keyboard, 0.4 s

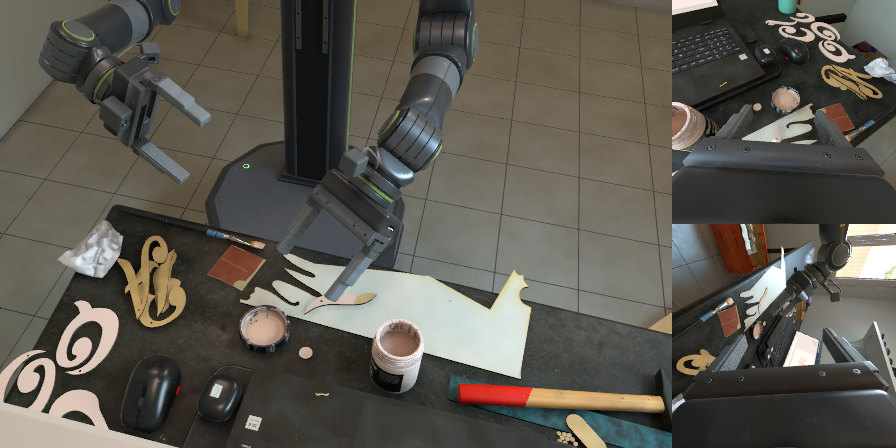R -177 610 680, 79 34 -51, 35 -93 -7, 110. L -12 698 549, -59 62 -52, -65 1 76, 90. Camera 783, 2 74 67, 100 -3 0

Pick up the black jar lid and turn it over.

R> r1 L> a22 f10 s10 i7 q3 l7
